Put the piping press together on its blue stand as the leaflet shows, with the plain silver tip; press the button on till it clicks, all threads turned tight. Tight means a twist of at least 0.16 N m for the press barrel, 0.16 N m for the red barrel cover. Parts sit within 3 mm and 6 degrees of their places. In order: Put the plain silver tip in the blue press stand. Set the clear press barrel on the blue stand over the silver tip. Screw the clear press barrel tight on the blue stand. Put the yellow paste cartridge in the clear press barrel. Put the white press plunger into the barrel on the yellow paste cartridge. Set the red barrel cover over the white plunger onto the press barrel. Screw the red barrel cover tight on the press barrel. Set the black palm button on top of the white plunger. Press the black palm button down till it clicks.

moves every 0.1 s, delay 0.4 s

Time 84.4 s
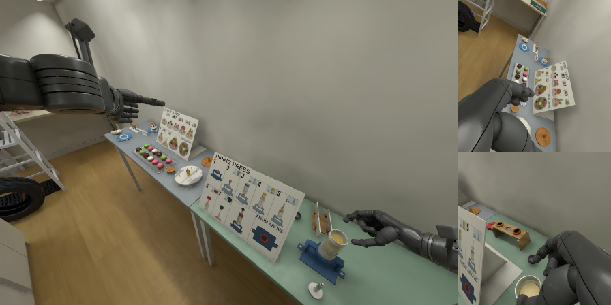C535 R592618308433572518525499597034t515513624i515581626m506544574r490540566l478539560e626589198 L438541360545543578589477461096t515512623i521394624m504394625r487393622l472396602e388503256 E506536

Re507474505
Re506476505
Re505478505
Re504481506
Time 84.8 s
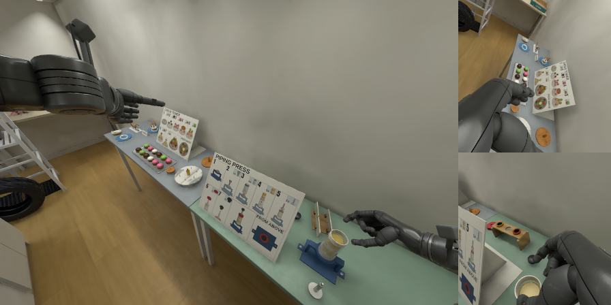C535 R592618308433572518525500597034t515513624i515581626m506544574r490540566l478539560e630577199 L438541360546543578589477461096t515512623i521394624m504394625r487393622l472396602e388503256 E506536

Re504481505
Re503483505
Re503485505
Re503486504
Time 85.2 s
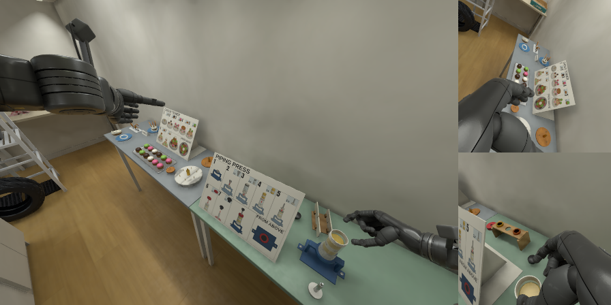C535 R592618308433572518525500597034t515513624i515581626m506544574r490540566l478539560e632569201 L438541360546543578589477461096t515512623i521394624m504394625r487393622l472396602e388503256 E506536

Re503488505
Re501488504 Le500500500
Re500488504
Re501488505 Le500500500
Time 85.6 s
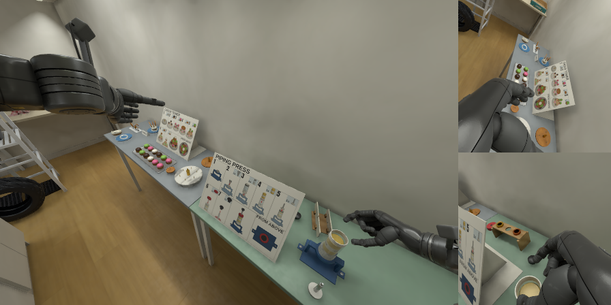C535 R592618308433572518525500597034t515513624i515581626m506544574r490540566l478539560e633563203 L438541360545543578589477461096t515512623i521394624m504394625r487393622l472396602e388503256 E506536

hold
Re500490504
Re500488506
hold
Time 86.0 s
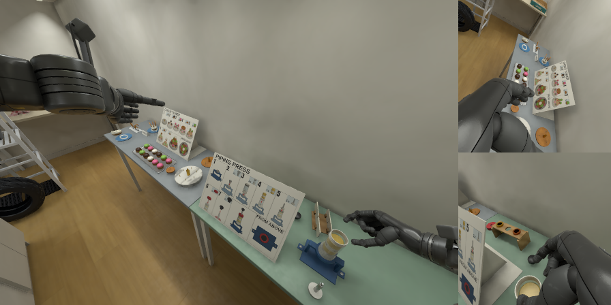C535 R592618308433572518525499597034t515513624i515581626m506544574r490540566l478539560e634558204 L438541360545543578589477461096t515512623i521394624m504394625r487393622l472396602e388502256 E506536

Re500491506
Re500490506
hold
Re500491506
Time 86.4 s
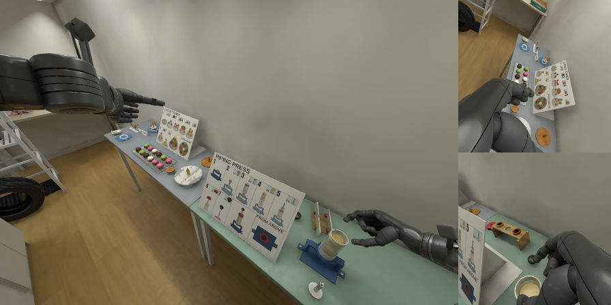C535 R592617308433572518525500597034t515513624i515581626m506544574r490540566l478539560e634554206 L438540360545543578589477461096t515512623i521394624m504394625r487393622l472396602e388502256 E506536

R501499501500500499500t500502500i500498500
R506497501499501498500t500508500i500492500
R513492501498501495500t500512500i500488500e498486500
R525482503496501491500t500504500i501496500
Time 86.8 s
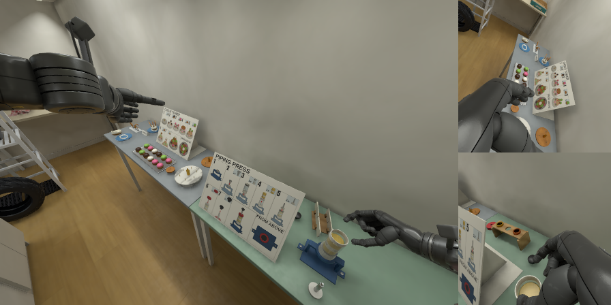C535 R592618308433572518525499597034t515513624i515581626m506544574r490540566l478539560e634551208 L438540360545543578589477461096t515512623i521394624m504394625r487393622l472396602e388502256 E506536

R535472506494500487500i500498500
R536461513494498484500t500503500i500497500
R530453520495496484500
R515449527496494486500
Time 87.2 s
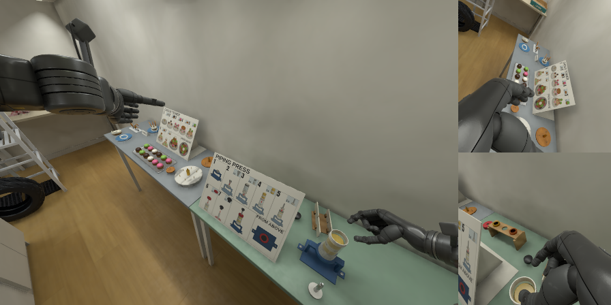C535 R597616308438577517526500597020t515522624i515571626m507544574r490540566l478539560e633546208 L438541360545543578589477461096t515512623i521394624m504394625r487393622l472396602e388502256 E506536

R500449532497492488500t500505499i500494499
R487455531498491492500t500501500i500499500
R483463527499491496500
R479468524500492498500t499499500e500575558
